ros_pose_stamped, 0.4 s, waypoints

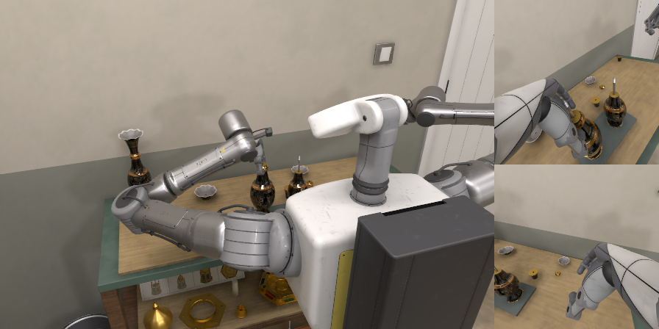R 531 -324 1035, 1 50 -87, 100 0 1, 25, tips 15 22 122, 17 80 124, 7 47 80, -11 43 71. L 531 58 1001, -10 -27 -96, -94 34 0, 30, tips 14 -19 123, 16 -83 124, 7 -47 77, -11 -44 68. Base. Camera -466 381 1593, 85 -23 -48, -27 -96 -3
right_pose: {position: {x: 0.5311, y: -0.3237, z: 1.0352}, orientation: {x: -0.684, y: -0.682, z: -0.186, w: 0.180}}
right_gripper: {position: 0.0248}
right_thumb: {thumb_x: 0.0150, thumb_y: 0.0223, thumb_z: 0.1221}
right_index: {index_x: 0.0171, index_y: 0.0795, index_z: 0.1238}
right_middle: {middle_x: 0.0067, middle_y: 0.0470, middle_z: 0.0800}
right_ring: {ring_x: -0.0106, ring_y: 0.0430, ring_z: 0.0711}
left_pose: {position: {x: 0.5313, y: 0.0576, z: 1.0015}, orientation: {x: 0.566, y: -0.811, z: 0.085, w: 0.119}}
left_gripper: {position: 0.0301}
left_thumb: {thumb_x: 0.0144, thumb_y: -0.0188, thumb_z: 0.1226}
left_index: {index_x: 0.0163, index_y: -0.0827, index_z: 0.1237}
left_middle: {middle_x: 0.0069, middle_y: -0.0475, middle_z: 0.0766}
left_ring: {ring_x: -0.0105, ring_y: -0.0437, ring_z: 0.0684}
base: {forward: 0.0000, left: 0.0000, turn_left: 0.000}

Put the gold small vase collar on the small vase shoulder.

right_pose: {position: {x: 0.5930, y: -0.2786, z: 0.9711}, orientation: {x: -0.670, y: -0.711, z: -0.149, w: 0.150}}
right_gripper: {position: 0.0272}
right_thumb: {thumb_x: 0.0150, thumb_y: 0.0203, thumb_z: 0.1221}
right_index: {index_x: 0.0171, index_y: 0.0805, index_z: 0.1238}
right_middle: {middle_x: 0.0067, middle_y: 0.0470, middle_z: 0.0794}
right_ring: {ring_x: -0.0106, ring_y: 0.0430, ring_z: 0.0712}
left_pose: {position: {x: 0.5396, y: 0.1003, z: 1.0812}, orientation: {x: 0.583, y: -0.797, z: 0.096, w: 0.127}}
left_thumb: {thumb_x: 0.0138, thumb_y: -0.0190, thumb_z: 0.1223}
left_index: {index_x: 0.0163, index_y: -0.0829, index_z: 0.1238}
left_middle: {middle_x: 0.0069, middle_y: -0.0472, middle_z: 0.0798}
left_ring: {ring_x: -0.0105, ring_y: -0.0432, ring_z: 0.0705}
